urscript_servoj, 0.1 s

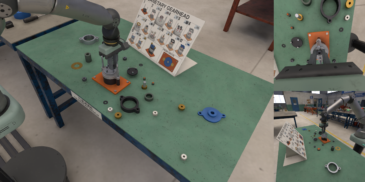R joints 57 37 42 94 -27 60 -96, 518 -253 932, 0 0 -100, -100 1 0, 18. Torso joints 469. Base. Camera 13 -798 1509, 55 44 -71, 64 -77 3
servoj([1.0027, 0.6374, 0.7326, 1.6474, -0.4772, 1.0462, -1.6832])
rq_move(213)
set_torso([0.469])
set_base([0.000, 0.000, 0.0000])

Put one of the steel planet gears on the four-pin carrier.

servoj([1.0010, 0.6408, 0.7288, 1.6553, -0.4807, 1.0353, -1.6795])
rq_move(238)
